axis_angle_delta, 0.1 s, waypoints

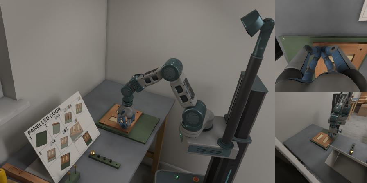R 508 31 855, 0 0 -100, 46 -89 0, 2, tips 0 -10 159, 10 0 159, 0 10 159, -10 0 158. Base. Camera 418 1279 1850, 3 -86 -51, -99 -9 10

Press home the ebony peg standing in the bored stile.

position: 0.1 1.1 2.3; rotation: 0.15 -0.84 -0.53 0.3; gripper: 0.0; thumb: 0.0 -0.1 -0.1; index: 0.0 0.0 -0.1; middle: 0.0 0.0 -0.1; ring: -0.1 0.0 -0.1
base: 0.0 0.0 0.0
